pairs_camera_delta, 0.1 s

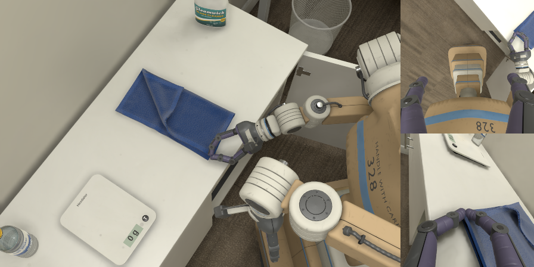R 36 56 1309, -85 40 33, -48 -85 -20, 0, tips 0 -9 144, 0 3 145. L 122 160 885, 10 35 93, -20 -91 37, 126, tips 0 75 146, 0 -74 147. Camera 1996, -3 -37 -93

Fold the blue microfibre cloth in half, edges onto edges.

R: grip=+38 thumb thumb_x=+0 thumb_y=-20 thumb_z=+1 index index_x=+0 index_y=+27 index_z=+1 | L: position x=+0 y=+0 z=+0
